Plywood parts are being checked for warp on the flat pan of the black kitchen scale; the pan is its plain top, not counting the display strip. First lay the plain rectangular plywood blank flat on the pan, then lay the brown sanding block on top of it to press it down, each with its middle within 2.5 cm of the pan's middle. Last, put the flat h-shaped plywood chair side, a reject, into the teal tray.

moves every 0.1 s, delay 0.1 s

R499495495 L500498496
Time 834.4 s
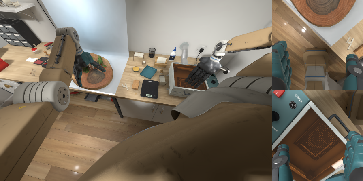C555 R628638376500600499417499445156t500404681i543593684m514593684r486593684l457593684e623521309 L418618371500600500583500555156t500597680i543407683m514407683r486407683l457407683e428561287

R497494498501501502500t500506500i500494500m500494500r500494500l500494500
R493494501503502504500t500511500i500489500m500489500r500489500l500489500
R484494507506505508500t500511500i500489500m500489500r500489500l500489500
R474492515510508513500t500510499i500489500m500489500r500489500l500489500
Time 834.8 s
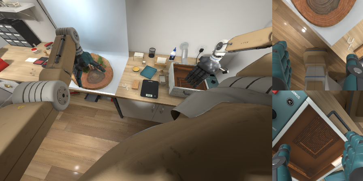C555 R626638378495600502415497447149t500410682i543585684m514585684r486585684l457585684e623521309 L418619371500600500583500555156t500597680i543407683m514407683r486407683l457407683e428560287

R468489523513511517500t500509499i500489500m500489500r500489500l500489500
R466485528514513519500t500510499
R468481530515515520500t500502500i500501500m500501500r500501500l500501500
R471478531515518521500t500509501i500497500m500497500r500497500l500497500
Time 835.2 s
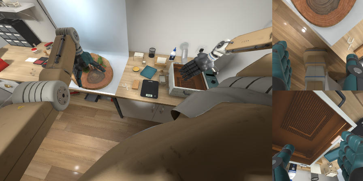C555 R610634393471592526409481464126t500422681i543574684m514574684r486574684l457574684e623521308 L418619371500600500583500555156t500597680i543407683m514407683r486407683l457407683e428560287

R475477530514520521500t500502499i500498499m500498499r500498499l500498499
R478477528513521522500t500505501i500498500m500498500r500498500l500498500
R483478526511521523500t500513501i500495500m500495500r500495500l500495500
R486480522510522524500t500501500i500499500m500499500r500499500l500499500
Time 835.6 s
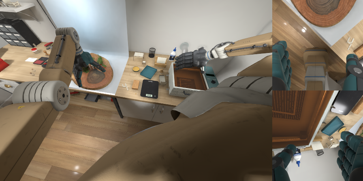C555 R601627406458576550410460485122t500425681i543573684m514573684r486573684l457573684e625524307 L418619371500600500583500555156t500597680i543407683m514407683r486407683l457407683e428560287

R488482519509522525500t500506500i500496500m500496500r500496500l500496500
R489484517507521526500t500495499i500501500m500501500r500501500l500501500
R488486516505521527500t500495499
R488487515504520529500
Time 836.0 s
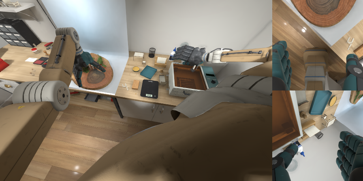C555 R596620419455550574433426509117t500428681i543571684m514571684r486571684l457571684e628539301 L418619371500600500583500555156t500597680i543407683m514407683r486407683l457407683e428560287

R487487515504519530500
R487488515503518531500
R486489514503517532500
R486489514502516532500
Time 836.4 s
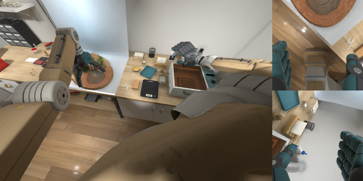C555 R592617427458529586472406519120t500425681i543572684m514572684r486572684l457572684e628552298 L418619371500600500583500555156t500597680i543407683m514407683r486407683l457407683e428560287

R485489514502515533500
R485489514502515533500
R486490514502514534500
R486490515502514534500
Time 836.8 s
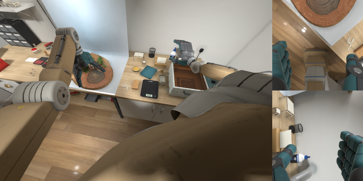C555 R586612436472507596532406516121t500425681i543572684m514572684r486572684l457572684e621572298 L418619371500600500583500555156t500597680i543407683m514407683r486407683l457407683e428560287

R487492515502514534500
R487493516501514534500
R488495516500514533500
R487497516499515533500
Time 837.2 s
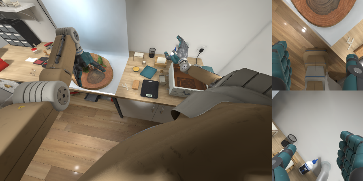C555 R583611443489496599572430505121t500425681i543572684m514572684r486572684l457572684e613583301 L418619371500600500583500555156t500597680i543407683m514407683r486407683l457407683e428560287

R486502515497515533500
R484506515494514533500
R482508514492513530500
R480510512491511527500
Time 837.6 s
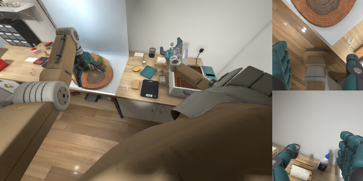C555 R577614452514505599597478488121t500425681i543572684m514572684r486572684l457572684e597594309 L419619371500600500583500555156t500597680i543407683m514407683r486407683l457407683e428561287

R483510508492508521500
R488506504494505513500
R494502500497502507500
hold
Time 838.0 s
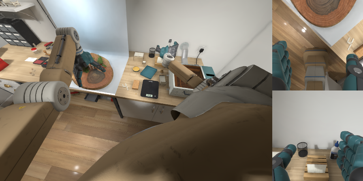C555 R572618455519517597598500480121t500425681i543572684m514572684r486572684l457572684e591596314 L419619371500600500583500555156t500597680i543407683m514407683r486407683l457407683e429561287

R500497498
L501498495
hold
hold
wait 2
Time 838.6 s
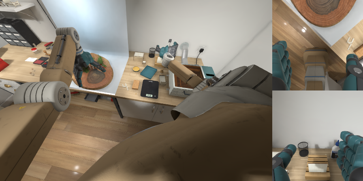C555 R572618455519517597598500481121t500425681i543572684m514572684r486572684l457572684e591596314 L419619371500600500583500555156t500597680i543407683m514407683r486407683l457407683e429561287

R500496497
R501495496
hold
hold
hold
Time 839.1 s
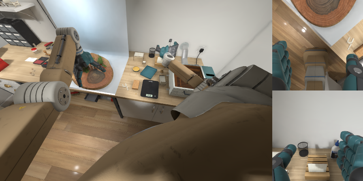C555 R572618454519517597598500481121t500425681i543572684m514572684r486572684l457572684e592596314 L419619371500600500583500555156t500597680i543407683m514407683r486407683l457407683e429561287

R499498498 L500499496
R499503498e494507505 L500504495e500496504
R500511498e494515505 L500512495e500505503
R500519498e493521505 L501520495e501511504
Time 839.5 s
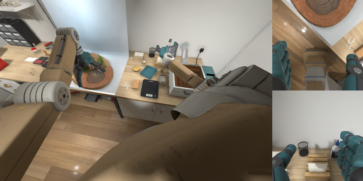C555 R572618455519518597598500480121t500425681i543572684m514572684r486572684l457572684e592596314 L419619371500600500583500555156t500597680i543407683m514407683r486407683l457407683e429561287

R500523499500500500500e492523504 L501523496e501511504
R500522498e492523504 L501523496e501511504
R500519498e493522504 L500520496e500511504
R500518498e494522505 L500518495e500511504
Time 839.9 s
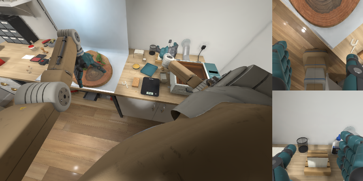C555 R572620454519518597598500480121t500425681i543572684m514572684r486572684l457572684e591596313 L419620370500600500583500555156t500597680i543407683m514407683r486407683l457407683e429561287

R500517498e494521505 L500518495e500511504
R500516498e495520505 L501518496e500510504
R500516498e495520505 L501517496e500511504
R500513498e496519505 L501513496e500511504
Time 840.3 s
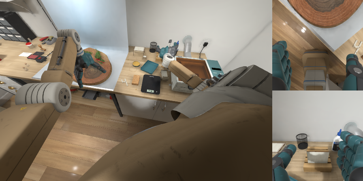C555 R572619454519518597598500480121t500425681i543572684m514572684r486572684l457572684e591596313 L419620370500600500583500555156t500597680i543407683m514407683r486407683l457407683e429562287

R500506498e497513505 L500506496e500504504
hold
hold
hold
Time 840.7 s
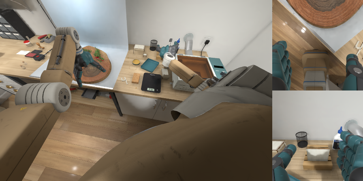C555 R572617454519518597598500481121t500425681i543572684m514572684r486572684l457572684e593595313 L419618370500600500583500555156t500597680i543407683m514407683r486407683l457407683e429562286

hold
R500499499
R500502502t500501500
R501506506t500504501i500499500m500499500r500499500l500499500
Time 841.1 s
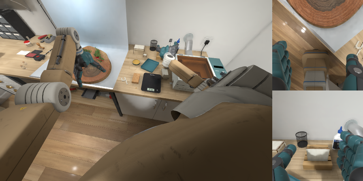C555 R572618455519518597598500480121t500425681i543572684m514572684r486572684l457572684e592596314 L419618370500600500583500555156t500597680i543407683m514407683r486407683l457407683e429561287

R503514514500501500500t500501500i500501500m500501500r500501500l500501500
R504521520t500504500i500499500m500499500r500499500l500499500
R503525522500501500500t500507500i500497500m500497500r500497500l500497500
R504525521t500509501i500496500m500496500r500496500l500496500
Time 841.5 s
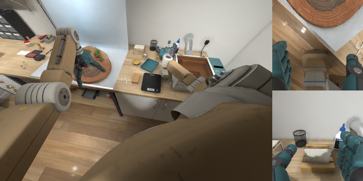C555 R574627464520517596598500479117t500428681i543571684m514571684r486571684l457571684e581597321 L419618370500600500583500555156t500597680i543407683m514407683r486407683l457407683e429562287

R504522517500501500500t500499500i500501500m500501500r500501500l500501500
R504517513t500496500i500501500m500501500r500501500l500501500
R503513508t500494499
R502508503t500496499
